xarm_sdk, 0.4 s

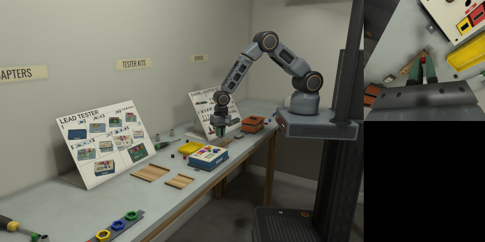R 491 145 91, 0 0 -100, 88 48 0, 11. Base. Camera 479 1469 540, 15 -95 -28, -99 -16 -1
arm.set_servo_cartesian([491.4, 145.0, 91.2, -179.8, 0.2, 118.7])
arm.set_gripper_position(96)
base.move(0.0, 0.0, 0.0)

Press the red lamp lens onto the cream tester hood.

arm.set_servo_cartesian([516.0, 225.7, 93.6, -179.7, -0.2, 95.9])
arm.set_gripper_position(4)
